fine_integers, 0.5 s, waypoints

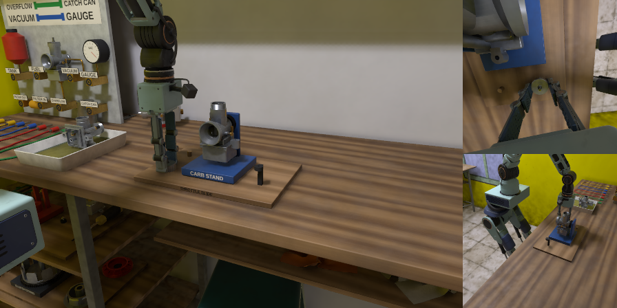R 466 -52 37, 0 0 -100, -99 -12 0, 39. Camera -167 -513 328, 85 40 -34, 42 -91 -2
46577,-5209,3677,23504,-20830,-35,3933

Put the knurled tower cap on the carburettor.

46578,-5209,4277,23414,-20904,61,2939
